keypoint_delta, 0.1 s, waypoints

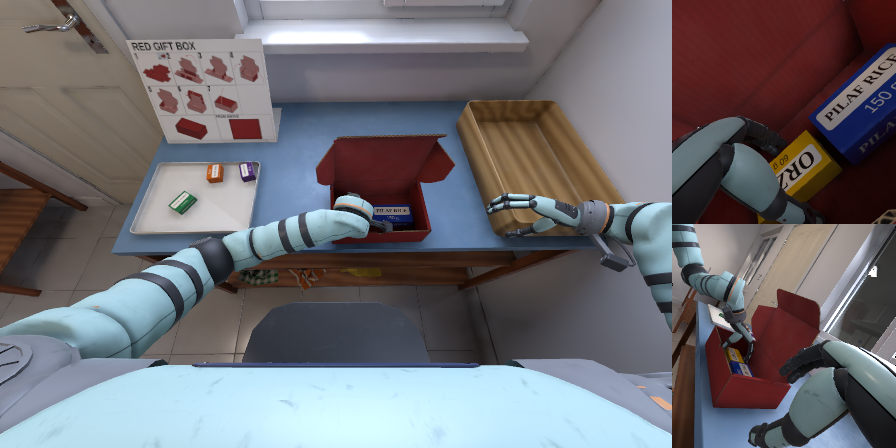R 361 436 221, -54 84 6, -67 -47 58, 59, tips 13 3 104, 18 75 105, 4 76 105. L 51 559 302, 7 100 1, 3 0 -100, 74, tips 13 4 104, 18 -83 105, 3 -82 105. Base. Head 0 56. Camera 1341, 0 90 44, 100 0 0

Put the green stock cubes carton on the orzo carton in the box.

R500500500496498502502502497t500501501i500499500m500499500 L499461498500501500499501500t500499500i500500500m500500500 B500500500 E502499
